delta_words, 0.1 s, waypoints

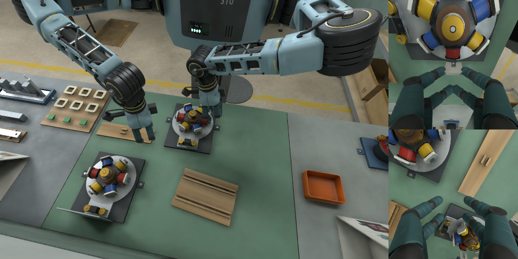R -156 532 322, 0 100 1, -26 -1 96, 37, tips 19 -26 131, 19 27 131, -19 26 131, -19 -26 131. L 77 557 416, 25 97 -6, 18 2 98, 25, tips 19 21 130, 19 -21 131, -19 -5 127, -19 5 127. Base. Camera 647, 0 85 53, 100 0 0

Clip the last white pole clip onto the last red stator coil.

R right 0 close 1t500500500i500500500m500500500r500500499 L left 1 down 4 near 1 cw 1 close 14t500478491i500534482m500521487r500479487 B500500500
